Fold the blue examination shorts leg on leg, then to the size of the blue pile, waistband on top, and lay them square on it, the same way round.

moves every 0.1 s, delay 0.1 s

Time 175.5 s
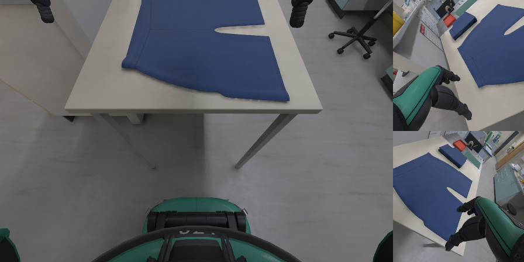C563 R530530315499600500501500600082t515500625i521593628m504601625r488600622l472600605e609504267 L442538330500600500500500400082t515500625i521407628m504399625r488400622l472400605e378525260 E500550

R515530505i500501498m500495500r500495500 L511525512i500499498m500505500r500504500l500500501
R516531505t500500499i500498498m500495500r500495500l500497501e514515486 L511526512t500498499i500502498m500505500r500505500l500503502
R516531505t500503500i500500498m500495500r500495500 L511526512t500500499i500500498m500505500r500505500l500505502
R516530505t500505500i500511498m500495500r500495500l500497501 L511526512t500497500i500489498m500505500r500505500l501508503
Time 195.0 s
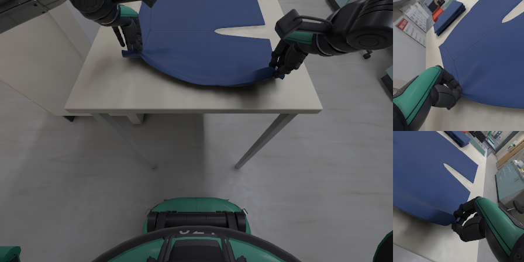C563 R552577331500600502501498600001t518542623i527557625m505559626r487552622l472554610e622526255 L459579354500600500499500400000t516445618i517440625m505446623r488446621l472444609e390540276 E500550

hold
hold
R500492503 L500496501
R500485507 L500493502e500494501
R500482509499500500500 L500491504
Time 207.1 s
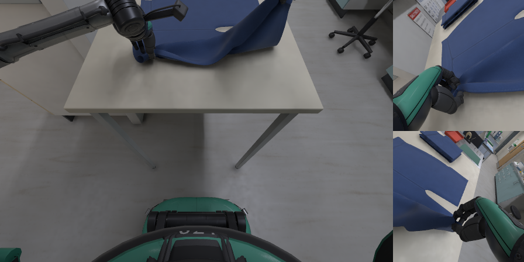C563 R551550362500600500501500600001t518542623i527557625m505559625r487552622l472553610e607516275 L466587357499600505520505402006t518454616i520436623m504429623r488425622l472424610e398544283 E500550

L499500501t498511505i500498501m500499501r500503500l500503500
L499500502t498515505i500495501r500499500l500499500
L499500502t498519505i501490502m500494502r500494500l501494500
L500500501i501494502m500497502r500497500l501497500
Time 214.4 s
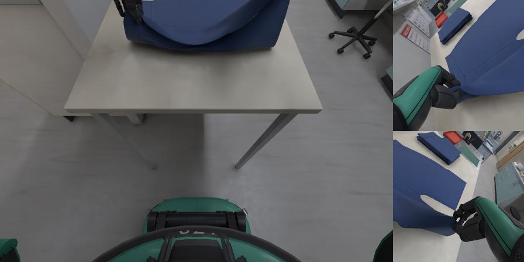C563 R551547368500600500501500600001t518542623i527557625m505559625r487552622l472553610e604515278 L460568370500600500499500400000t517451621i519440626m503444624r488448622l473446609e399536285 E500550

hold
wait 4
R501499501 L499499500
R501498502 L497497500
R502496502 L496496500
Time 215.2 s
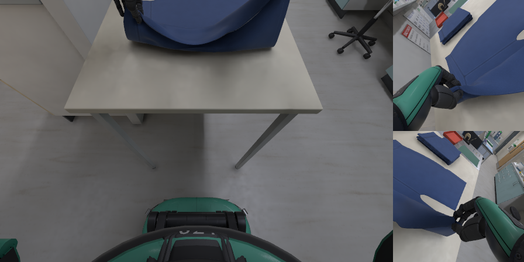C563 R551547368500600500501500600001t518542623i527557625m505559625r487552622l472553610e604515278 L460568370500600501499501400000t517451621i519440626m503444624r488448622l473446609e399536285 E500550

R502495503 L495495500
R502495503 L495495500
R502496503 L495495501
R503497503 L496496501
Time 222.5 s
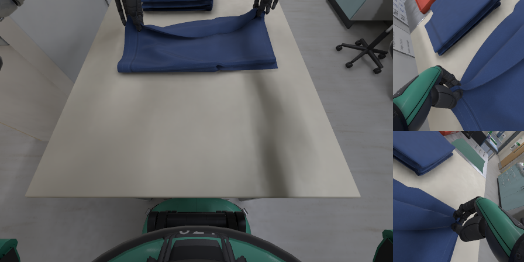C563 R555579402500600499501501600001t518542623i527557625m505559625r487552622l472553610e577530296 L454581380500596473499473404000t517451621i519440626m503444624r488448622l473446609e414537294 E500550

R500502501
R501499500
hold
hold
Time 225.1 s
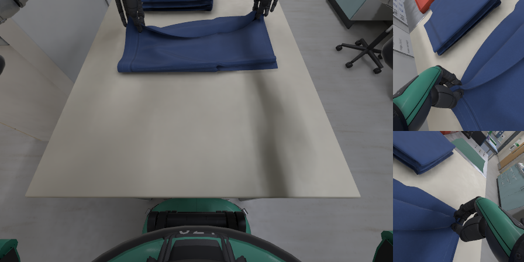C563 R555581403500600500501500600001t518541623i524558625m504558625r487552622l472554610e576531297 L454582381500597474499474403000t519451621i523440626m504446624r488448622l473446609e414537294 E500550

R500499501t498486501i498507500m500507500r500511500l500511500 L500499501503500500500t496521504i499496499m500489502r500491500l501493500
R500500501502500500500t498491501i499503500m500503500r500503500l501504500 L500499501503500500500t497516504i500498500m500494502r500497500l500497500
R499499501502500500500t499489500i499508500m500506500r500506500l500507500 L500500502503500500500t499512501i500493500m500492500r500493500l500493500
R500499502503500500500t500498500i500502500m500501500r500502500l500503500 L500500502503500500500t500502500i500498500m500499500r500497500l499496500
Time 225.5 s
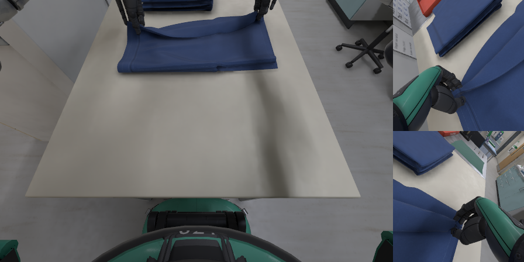C563 R554581404500600503500497600017t515530624i521563625m504563625r487563622l472564610e577531296 L454581381500598478499478402017t515469624i521438625m504437626r488438622l473437609e413538293 E500550

R500499502t500495500i500507500m500507500r500507500l500508500 L500499502503500500500t501504499i500493500m500494499r500492500l500492500
R500499502502500500500t501500500i500502500m500503500r500503500l500504500 L500499502504500500500t501500500i500498500m500499500r500497500l500497500
R499499502503500500500t500494500i500507500m500508500r500508500l500508500 L500499502504500500500t500506500i500493500m500493500r500493500l500493500
R500499502503500500500t500498500i500502500m500502500r500502500l500502500 L500500502503500500500t500502500i500498500m500498500r500498500l500498500e497497498
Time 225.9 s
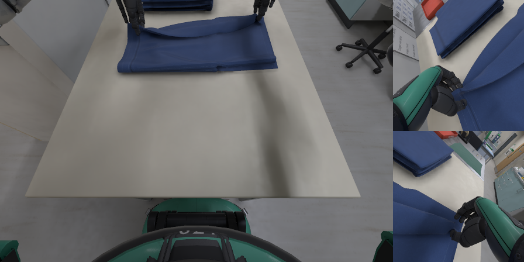C563 R554581405500600506500494600027t515526624i521568625m504568625r487568622l472570610e577531296 L454581383500599483499483401027t515474624i521433625m504432625r488432622l472430609e412538292 E500550

R500499503503500500500t500493500i500507500m500506500r500507500l500507500 L500500503503500500500t500507500i500492500m500493500r500493500l500493500
R499498503503500500500t500498500i500501500m500501500r501502500l501501499 L500499503503500500500t500502500i500498500m500499500r500498500l500498500
R499500503503500500500t500493500i500507500m500507500r501507500l501507499 L500500503503500500500t500507500i500493500m500493500r500493500l500493500
R500499503503500500500t500498500i500501500m500502500r500501500l500501500 L500499503503500500500t500502500i500499500m500498500r500498500l500498500
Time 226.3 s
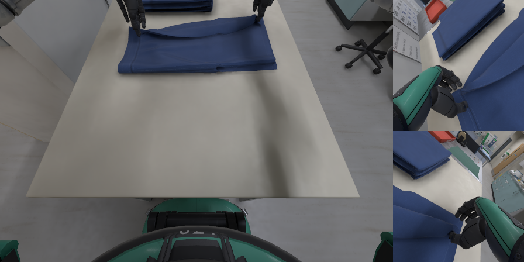C563 R554581406500599510500490599038t515521624i521573625m504573625r487574622l472576610e578532296 L454582384500599487499487401037t515479624i521427625m504427625r488426622l472424610e411538292 E500550

R500499503503500500500t500493500i500507500m500507500r500506500l500506500 L500499503504500500500t500507500i500493500m500493500r500493500l500493500
R499498503503500500500t500498500i500501500m500501500r500501500l500501500 L500499503504500500500t500502500i500498500m500499500r500499500l500499500
R500499503503500500500t500493500i500507500m500506500r500507500l500507500 L500500503503500500500t500507500i500493500m500493500r500494500l500494500
R499499504504500500500t500498500i500501500m500501500r500502500l500502500 L500500503503500500500t500502500i500499500m500499500r500499500l500499500
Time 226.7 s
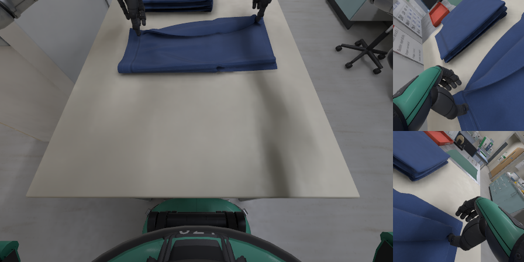C563 R554580408500599515500485599048t515515624i521578625m504579626r488578622l473580609e579532296 L454582386500600493499493400048t515484624i521422625m504422625r488421622l472419610e410539291 E500550

R500499505504500500500t500493500i500507500m500507500r500507500l500507500 L500500504504500500500t500507500i500494500m500493500r500493500l500493500
R500499505504500500500t500499500i500501500m500502500r500501500l500501500 L500499504504500500500t500502500i500499500m500499500r500498500l500499500
R499498505504500500500t500493500i500507500m500507500r500507500l500506500 L500499504503500500500t500507500i500493500m500493500r500493500l500494499
R499499506504500500500t501498500i500502500m500502500r500502500l500501500 L501498505503500500500t500502500i500498500m500498500r500499500l501499499
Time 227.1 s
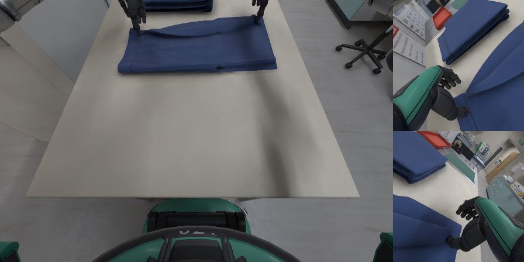C563 R554580410500598520500480598058t514510624i521583625m504583626r488584622l472587609e579533296 L454582388500600497499497400057t515489624i521417625m504417625r488416622l472413610e409539291 E500550

R500499507505500500500t501494500i500506500m500506500r500506500l500505499 L501499506504500500500t500506500i500493500m500493500r500494500l501495499
R500499507505500500500t500498500i500502500m500502500r500502500l500501500 L501499506504500500500t500502500i500498500m500498500r500498500l500498500
R499499507505500500500t500495500i500505500m500505500r500505500l500505499 L501499505503500500500t500505500i500495500m500495500r500494500l500497499
R499499507505500500500t500498500i500502500m500502500r500502499l500502499 L500498506503500500500t500503500i500498500m500498500r500497500l500498499
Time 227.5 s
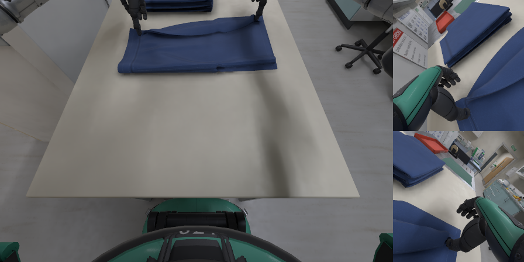C563 R554580413500597526500474597067t515506624i521588626m504588626r488589622l472591609e578534296 L455582390500600502499502400068t515494624i521412625m504412625r488412622l473409609e410540291 E500550

R500499508505500500500t500495500i500504500m500504500r500504499l500504499 L500498506504500500500t500505500i500496500m500496500r500495500l500496498
R500498508505500500500t500497500l500503499 L501498507504500500500t500503500r500498500l500498499
R499498509505500500500t500496500i500504500m500504500r500504500l500505498 L501499506504500500500t501504500i500496500m500496500r500497500l500496499
R499498508505500500500 L501499506503500500500
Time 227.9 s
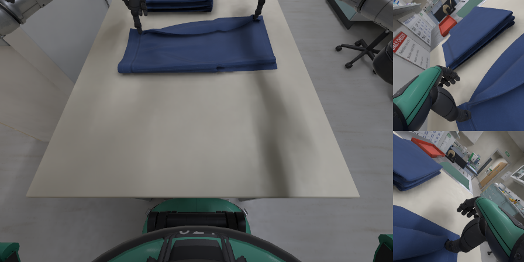C563 R554579417500595533500467595075t515501624i521592626m504592626r487592621l472593608e576535296 L455581393500600507499507400076t514499625i521408625m504408625r487407622l472407607e410540291 E500550

R499499505 L500499504502500500500
hold
R500500500501500500500
hold
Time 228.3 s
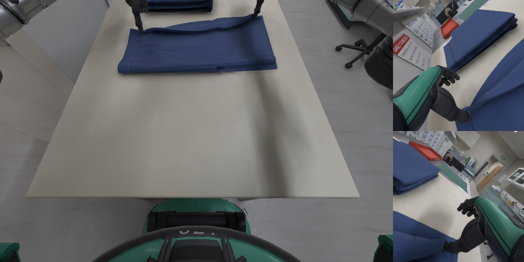C563 R553579419500593537500463593080t515499624i521594626m504594626r487595621l473595607e574536297 L455581395500599510499510401081t515501624i521406625m504406625r487406622l472404606e411540292 E500550

hold
hold
R500499492e513493496 L505498496502501500500
R500498484 L510496492504503500500
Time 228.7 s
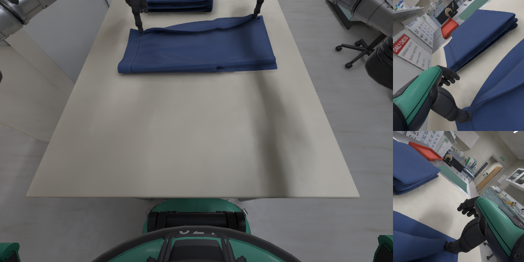C563 R553579419500593537500463593080t515499624i521594626m504594626r487595621l473595607e574536297 L455581395500599510499510401081t515501624i521406625m504406625r487406622l472404607e411540292 E500550

R502497480 L514495490505503500500
R501498480 L514496490505503500500
R500499483 L514497492504504500500
R500499485 L515497493504504500500
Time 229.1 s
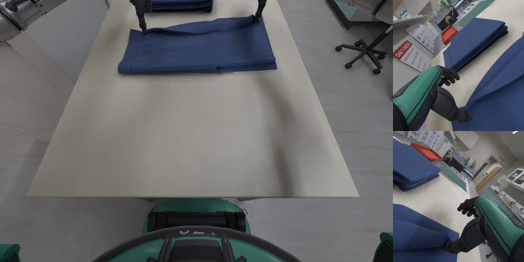C563 R553579412500593538500462593080t515499624i521594626m504594626r487595621l473595607e584533293 L460579392501599517495517402081t515501624i521406625m504406625r487406622l472404607e408542290 E500550

R500499487 L516498494505504499500
R500499489 L516499495505504499500
R498500491 L517500496505504499500
R497500493 L520500497505505499500e501501501
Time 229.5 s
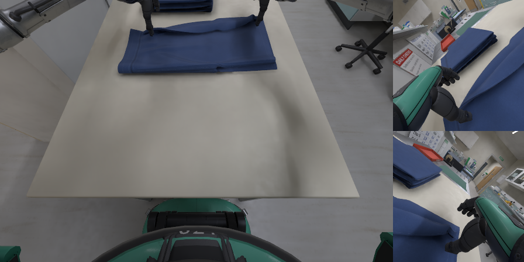C563 R553578407500593538500462593080t515499624i521594626m504594626r487595621l473595607e590533290 L466579390502597523490524403081t515501624i521406625m504406625r487406622l472404607e407543289 E500550

R494501494500500500500 L522501497506505499500
R492501495501501500500 L524501497506505499500
R490501495502500500500 L525502497506506499500
R489502495502500500500e500499500 L525502498506506499500
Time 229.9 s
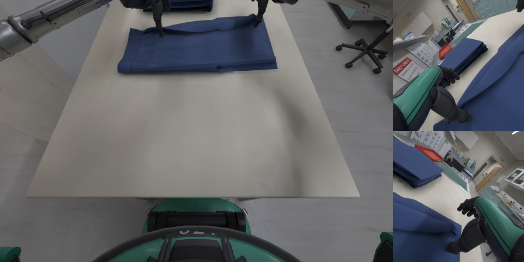C563 R551578404501592538501462592080t515499624i521594626m504594626r487595621l473595607e592533289 L475579389506595531484531406081t515501624i521406625m504406625r487406622l472404607e408544289 E500550

R490502495502500500500 L523502498505505499500
R490501496 L520502498505504499500
R493501498501500500500 L516501499505503499500
R494501499502500500500 L513501499504502499500
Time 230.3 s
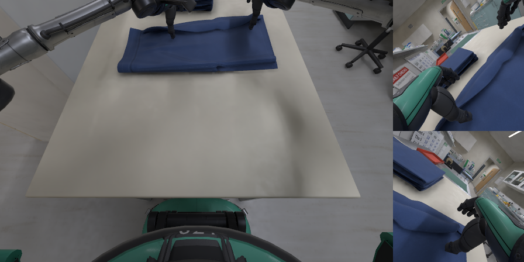C563 R547579402501591541501459591080t515499624i521594626m504594626r487595621l473595607e592533289 L485579388509592538478539411081t515501624i521406625m504406625r487406622l472404607e411547290 E500550

R496501501 L508501501503501499500
R498500503502500500500 L505500504
R499500507 L503499508502500500500
R499500510502500500500 L503499511
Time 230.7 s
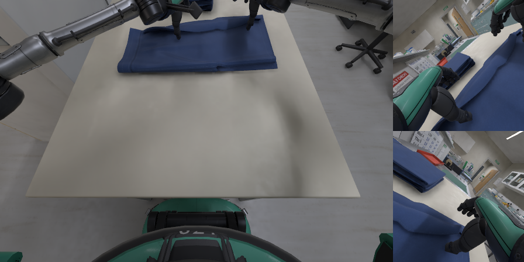C563 R545579403501590543501457590080t515499624i521594626m504594626r487595621l473595607e591534290 L489580389511590541476543413081t515501624i521406625m504406625r487406622l472404607e412549291 E500550

R499499511 L502500512502500499500
R500499511502500500500 L501499513e508497504
R499498511 L500498512502500499500e507495504
R500496511502500500500 L500495511e507496503
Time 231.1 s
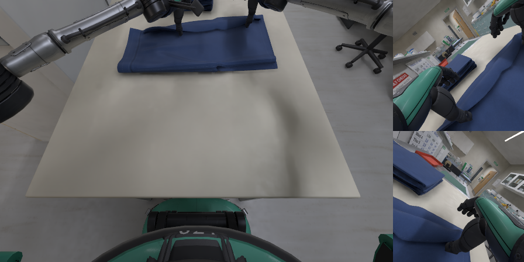C563 R545580407501589545501455589080t515499624i521594626m504594626r487595621l473595607e588535291 L490580394512589543477545414081t515501624i521406625m504406625r487406622l472404607e416548292 E500550

R500494510503500500500 L500495510502500500500e507498503
R501493510503500500500 L500493511
R501494510503500500500 L499493512502500500500
R501494510503500500500 L500493511502500499500
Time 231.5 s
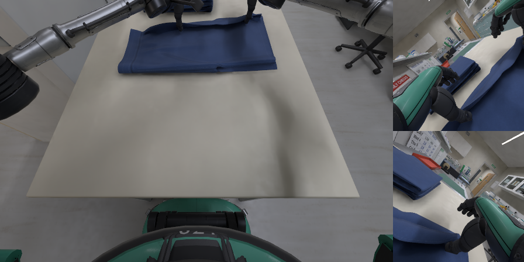C563 R545578412501588547500453588080t515499624i521594626m504594626r487595621l473595607e584535293 L490578399512588545477547415081t515501624i521406625m504406625r487406622l472404607e419547294 E500550

R502496509503500500500 L499495511502500499500
R501496509503500500500 L500496511
R501497509 L500497511502500500500
R501497509502500500500 L500497511
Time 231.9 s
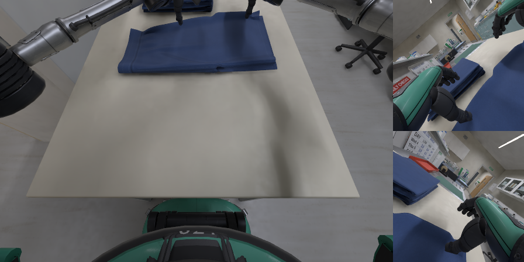C563 R546576417501586551500449586080t515499624i521594626m504594626r487595621l473595607e581536295 L490576404513587547477549416081t515501624i521406625m504406625r487406622l472404607e422546295 E500550

R501498509503500500500 L500498511502500499500
R502499508503500500500 L499498511502500499500
R501499508503500500500 L499499511502500500500
R501499508503500500500 L500499512502500500500
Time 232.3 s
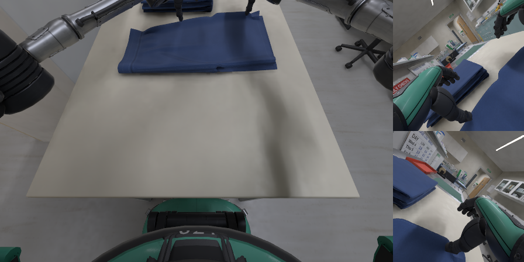C563 R546576420500584554500446584080t515499624i521594626m504594626r487595621l473595607e577537296 L490576409514586549477551417081t515501624i521406625m504406625r487406622l472404607e426546296 E500550

R501500508503500500500 L500500513502500499500
R501501508503500500500 L500501513502500499500
R502501509 L499502514
R501502508502500500500 L499502513502499500500
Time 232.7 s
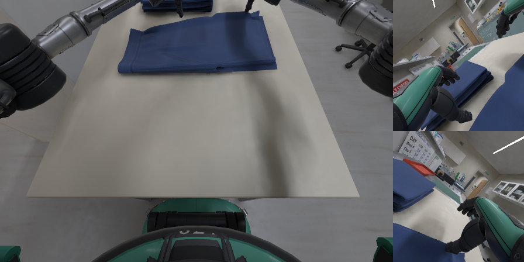C563 R547575424500582557500443582080t515499624i521594626m504594626r487595621l473595607e573538297 L490576414515585551477553418081t515501624i521406625m504406625r487406622l472404607e431545298 E500550

L500501508
hold
L500499500
hold
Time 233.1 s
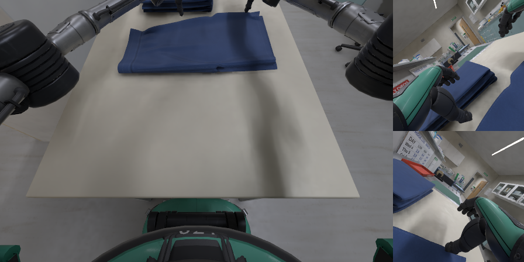C563 R547576426500581558500442581080t515499624i521594626m504594626r487595621l473595607e570539297 L490577418514584552478554419081t515501624i521406625m504406625r487406622l472404607e436544298 E500550

hold
hold
R499492495499499500500t500503500i500499500r500496500l500497501 L497491495499501500500t500497500i500501500m500501500l500501500
R499484490498498500500t500507501i500497501m500498500r500495500l500496502 L494483490497502501500t500493501i500504501m500502500r500501500l500501501
R499479487497497500500t500502500i500499500m500499500r500497500l500498501 L492479486497503501500t500498500i500501500m500501500
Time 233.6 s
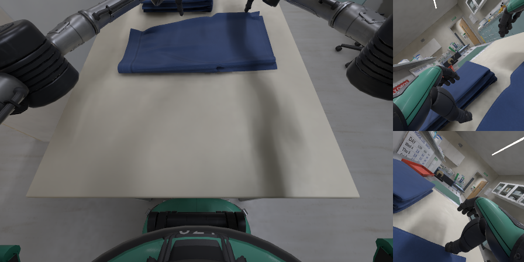C563 R547575425500582558500442582080t515500624i521594626m504594626r487594621l473595607e571539297 L490576417514584552478554419080t515501624i521406625m504406625r487406622l473404607e435544298 E500550

R498481485496497500500t500507500i500496500m500497499r500497500l500499500e521482495 L493480484497503501500t500493501i500504501m500503500l500501501e475488498
R498482484496497500500t500499500i500502500m501500500r500501500l500501499e520481494 L492482484496503501500t500501500i500498500m501500500
R498483483496496500500t500505500i500499500m500498500r500502500l500502499 L491483484496503501500t500495500i500501500m500502500r500501500
R498484482496495500500t500496499i500501499m500500501l500502500 L491484483496504501500t500503499i500497499m500501500
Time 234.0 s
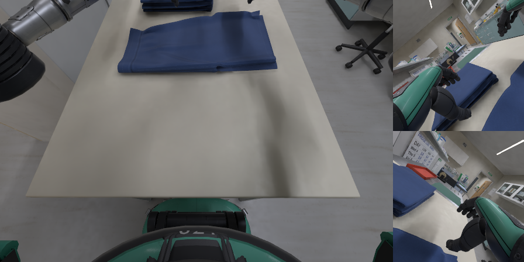C563 R546567420498584554496446584071t515506625i521591626m504592625r488590621l473591608e580532295 L487567411515587548474550417072t516495625i521409626m504408625r487406622l472406607e425539297 E500550

R498487481496495500500t500498499i500500499m500499500r500501500l500501500 L491487481496504501500t500495500i500502500m500502500r500502500
R497488480495495500500t500496500i500499500 L491487481496504501500t499504500i500499500m500501500
R497488479495495499500t500499500m500499499r500499500 L490488481495504501500t500498500i500501500m500501500l500501500
R497489478495495499500i500498500m500499500 L489488479495504501500t500503500i500501500
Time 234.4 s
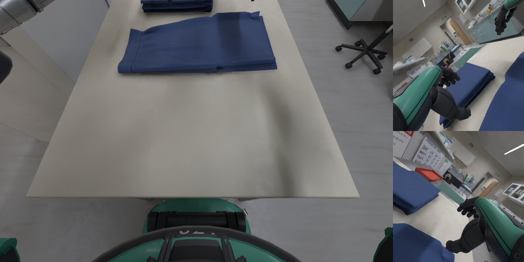C563 R545562412495587549491451586074t515503624i521592625m504592626r487592621l473592608e588527292 L483562404516589542468545417070t515494625i521408626m504409625r488408622l473407608e416536295 E500550

R497489477496494499500t500501500m500499500r500498500l499501500 L489489478496504501500i500500499r500501500
R496488475495493500500t500505500i500498500m500499500 L489489477496504502500t500501500i500499500m500501500
R496488474495493499500t500501500i500499500l499500500e515489489 L489490476496505502500t500493500i500502500m500502500r500502500l499497499
R496489473495493499500t500501500m500499500e514488489 L488489476495505502500t500501500i500501500m500501500l499497499
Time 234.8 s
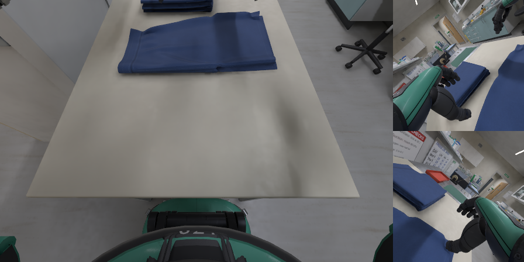C563 R543557402492590543483456588072t515504624i521590625m504590625r487591621l472592608e595523287 L478557395516592536463540416072t515496625i521408625m504410625r488409622l474411609e408534291 E500550

R496490472495493499500t500501500r500499500 L487490475495505501500t500492500i499507500m500503500l499498499
R496490471495493499500t500501500i500499500m500499500 L487490474496505502500t500503500i500501500m500501500
R495490470495492499500m500498500r500498500l500499500 L487491473496505502500t500498500i500501500m500501500r500501500e481492486
R495491468494492498500 L486490472495505502500t500503499
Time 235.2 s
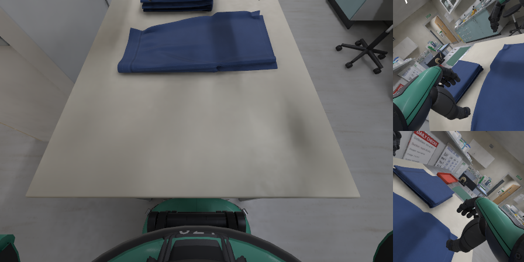C563 R541553390489593536473462589069t515506624i521589625m504589625r488590621l472591608e601519282 L473553384516594530456534417064t515491625i521413626m504412625r488410622l473412610e399532285 E500550

R495491467494491498500t500501500i500499500m500498500 L485491471495505502500t500501499i500501500r500502500l499498499
R495492466494491498500t500505500i500498500m500499500r500499500 L485492470495506502500t500498500i500503500m500502500
R494492465495491498500t500501500m500499500r500499500l500499501e512493485 L485493469496506503500t499500500i500501500m500501500
R494493464495490498500t500504500i500498500m500498500e511494486 L485493468496506503500i500501500r500501500l499497499
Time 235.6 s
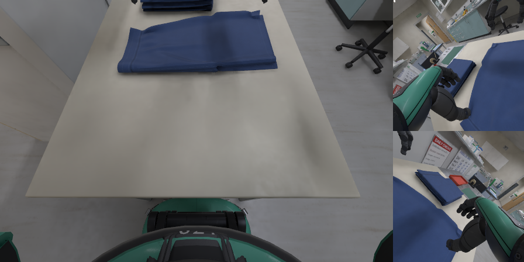C563 R539550376488595528462470587066t515507624i521588625m504587625r488588621l472590609e607518276 L467550372515596523448527419066t515493624i521413626m504412626r488412622l473414610e391530279 E500550

R494493462494490497500t499500500i500499500m499500500r500498500l500498501 L484493467495506503500t500501500r500502500l499498499
R494496461494490497500t500499500m500499500 L484495466495507502500t500496500i500502500m500501500
R493494461494489497500t500499500 L483494466495507502500t500499500l499497499
R493495459494489497500i500499500m500499500l500501499 L482496464495507503500t500494500i500503500m500502500l499497499
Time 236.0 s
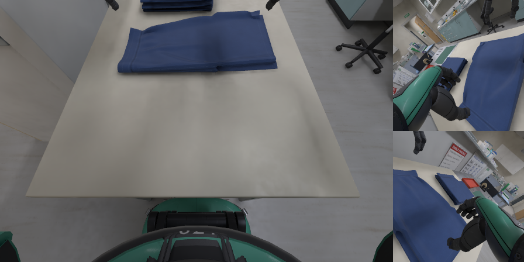C563 R536547360488597520449477583062t515509624i521586625m504587625r488587621l472589609e611516270 L460547358513598517440521423064t515492625i521414626m504413626r488414622l473415610e384529270 E500550

R493496458495489496500t500501500i500498500m500498500r500499500l501500500 L482496463496507504500t500500499i500501500r500501500l499496499
R493497456495489496500t500505500m500499500l500499500e508498488 L482498462496507504500t500496500i500502500l499498499
R493498459495489496500t500501500m500499500r500499500l500501499e506498490 L483499464495506503500t500502500i500499500l499497499
R496498474496493497500l499502499e503498495 L489499477496504502500
